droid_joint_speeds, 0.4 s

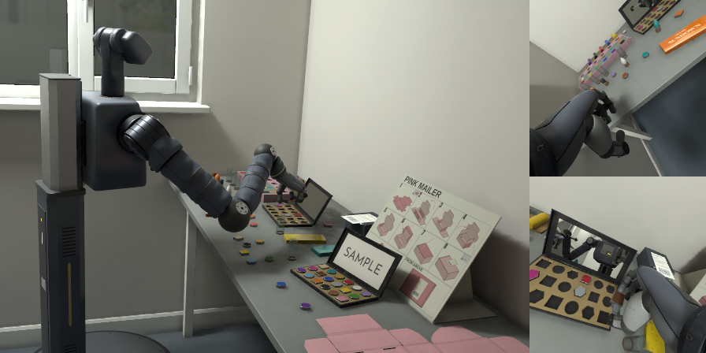R joints 40 34 -34 106 21 -91 65, 605 -224 78, 12 16 -98, 89 -45 3, 11, tips 17 28 106, 18 63 108, 6 44 70, -10 41 62, -22 40 56. L joints -8 33 24 139 51 -95 -5, 383 323 80, 4 3 -100, -94 34 -3, 22, tips 16 -21 106, 17 -72 108, 6 -43 74, -9 -40 66, -21 -39 59. Torso joints 598. Base. Camera -599 -1757 659, 56 79 -24, 82 -56 6

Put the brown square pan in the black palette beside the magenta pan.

[0.21, -0.46, -0.26, -0.51, -0.18, 0.26, -0.02, 0.91, 0.000, 0.000, 0.000, 0.000, 0.000, 0.000, 0.000, 0.000, 0.000, 0.000, 0.000, 0.000, 0.000, 0.000, 0.000, 0.00, 0.00, 0.00, 0.00, 0.00, 0.00, 0.00, 0.77, 0.000, 0.000, 0.000, 0.000, 0.000, 0.000, 0.000, 0.000, 0.000, 0.000, 0.000, 0.000, 0.000, 0.000, 0.000, 0.001, 0.000, 0.000, 0.000]
